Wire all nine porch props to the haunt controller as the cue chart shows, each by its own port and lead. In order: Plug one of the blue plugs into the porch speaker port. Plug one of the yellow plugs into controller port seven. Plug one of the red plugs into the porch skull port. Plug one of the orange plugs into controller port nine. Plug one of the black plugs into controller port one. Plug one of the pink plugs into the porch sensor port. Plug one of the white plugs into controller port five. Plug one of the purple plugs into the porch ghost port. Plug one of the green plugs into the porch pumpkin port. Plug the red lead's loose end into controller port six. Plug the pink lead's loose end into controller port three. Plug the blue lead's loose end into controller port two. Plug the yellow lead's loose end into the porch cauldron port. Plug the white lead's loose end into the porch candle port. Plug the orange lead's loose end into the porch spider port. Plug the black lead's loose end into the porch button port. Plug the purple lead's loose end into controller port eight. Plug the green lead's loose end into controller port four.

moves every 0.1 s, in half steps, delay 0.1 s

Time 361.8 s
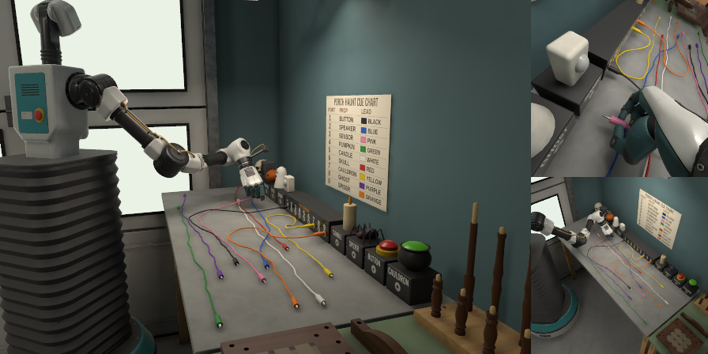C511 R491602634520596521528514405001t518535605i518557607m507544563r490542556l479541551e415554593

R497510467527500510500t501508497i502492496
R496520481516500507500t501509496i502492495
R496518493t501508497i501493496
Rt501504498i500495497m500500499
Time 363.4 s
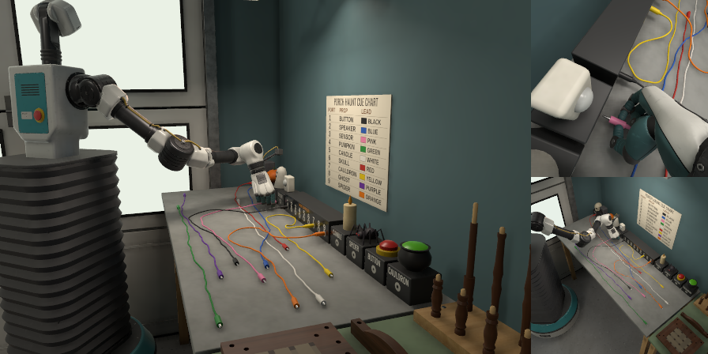C511 R501606630516591538525534409001t518535606i519557607m507545562r490543556l478542551e420547588

R508496502502502499500
hold
hold
Rt502507497i501494497
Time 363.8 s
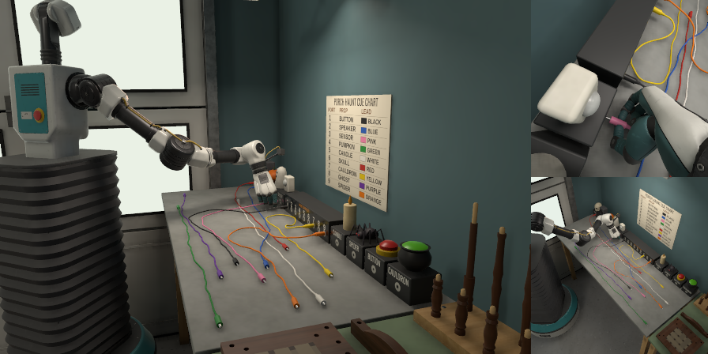C511 R503606631516591539525534409001t517535606i519557607m507545562r490543556l478542551e421547590

Rt502508496i501493496
Rt502509496i502492495
Rt502510495i502490494
R495496499t502511495
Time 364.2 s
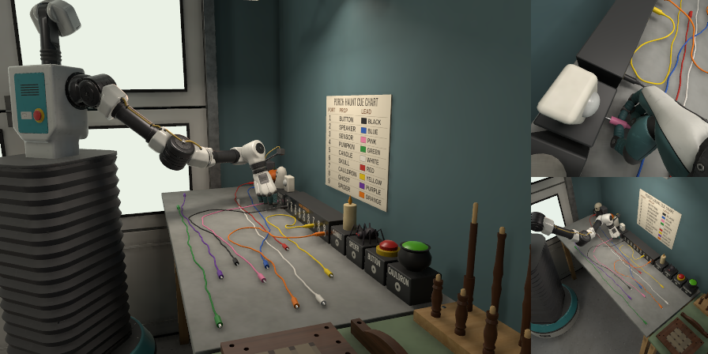C511 R503606631517591539525534409000t517535605i519557607m507545562r490543556l478542551e420547590

R493496500i502489494
R495496499
R497496499t502507497i502493496
R502494499t502504499i501495498l500500499
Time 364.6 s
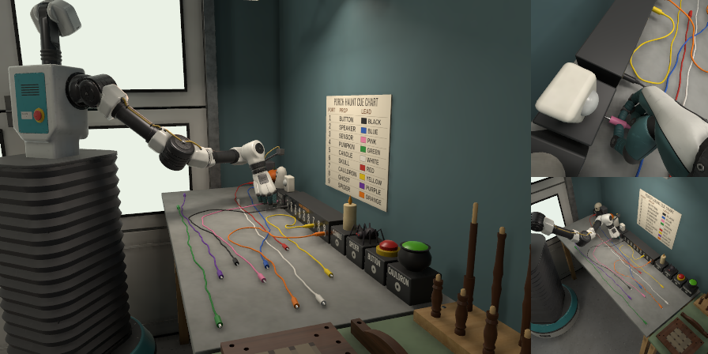C511 R503606631517591539525534409000t518536606i519556607m507545562r490543556l478542551e420547589

R504494502
R504496502t501505498
R504496502t502507497i501493496
Rt502508496i501492495
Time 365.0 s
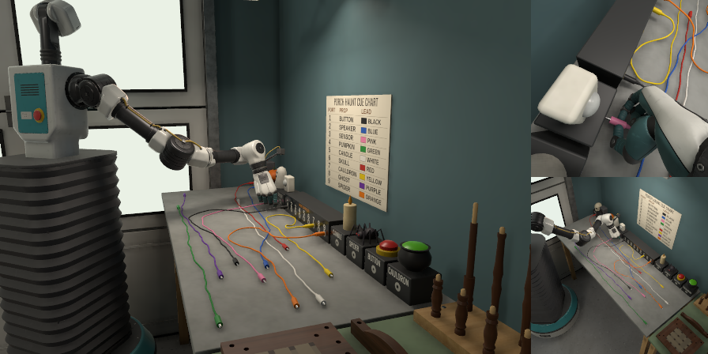C511 R503606631516591539524534409001t518535606i519557608m507545562r490543556l478542550e421547591

Rt503509496i502491495
Rt503510495i502490495
Rt503511495i502489494
R501496502
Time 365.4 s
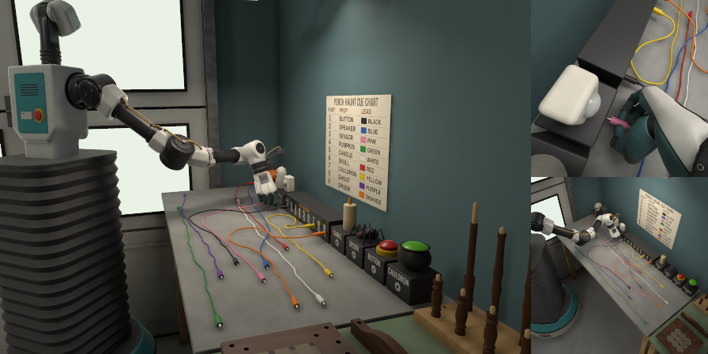C511 R503606631517591539524534409000t517535606i519556607m507545562r490543556l478542550e421547591

R497496499
R493496500
hold
R496496500t502510495i502491495
